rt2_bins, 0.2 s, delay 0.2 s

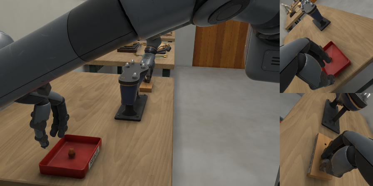R 562 -359 39, 0 0 -100, 4 100 0, 10, tips 17 34 124, 25 61 125, 6 62 124, -13 41 60. L 511 451 136, 0 0 -100, -9 100 0, 30, tips 17 -24 123, 26 -70 125, 6 -70 125, -13 -40 67. Base. Camera 164 837 416, 33 -88 -34, -93 -35 2

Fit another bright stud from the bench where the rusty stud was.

0 128 131 151 128 126 135 254 127 124 129 128 129 129 128 129 128 128 128 128 128 128 128 128 128 128 174 128 128 128 128 128 128 128 128 128 128 128 128 128 128 128
